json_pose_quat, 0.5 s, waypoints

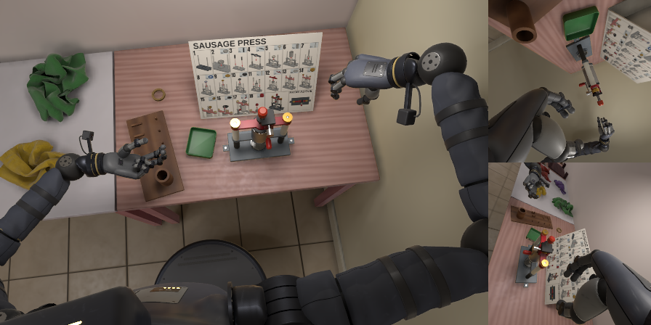R 496 -452 1153, 5 -2 -100, 50 87 1, 39, tips 15 19 124, 24 73 125, 7 74 125, -10 40 66, -21 40 59. L 474 36 1020, 19 -83 53, 22 56 80, 45, tips 15 -17 125, 24 -77 125, 6 -77 125, -10 -40 66, -22 -39 59. Base. Camera 169 -174 1869, 27 -3 -96, -11 -99 0
{"right": {"position": [0.496, -0.452, 1.153], "rotation": [0.027, 0.257, 0.966, -0.004], "gripper": 0.039, "thumb": [0.015, 0.019, 0.124], "index": [0.024, 0.073, 0.125], "middle": [0.007, 0.074, 0.125], "ring": [-0.010, 0.040, 0.066], "little": [-0.021, 0.040, 0.059]}, "left": {"position": [0.474, 0.036, 1.020], "rotation": [0.872, 0.467, 0.137, -0.055], "gripper": 0.045, "thumb": [0.015, -0.017, 0.125], "index": [0.024, -0.077, 0.125], "middle": [0.006, -0.077, 0.125], "ring": [-0.010, -0.040, 0.066], "little": [-0.022, -0.039, 0.059]}, "base": [0.000, 0.000, 0.000]}

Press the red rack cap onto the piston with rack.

{"right": {"position": [0.494, -0.458, 1.155], "rotation": [0.026, 0.257, 0.966, -0.006], "gripper": 0.040, "little": [-0.022, 0.040, 0.059]}, "left": {"thumb": [0.015, -0.016, 0.125], "ring": [-0.010, -0.040, 0.065], "little": [-0.021, -0.039, 0.059]}}
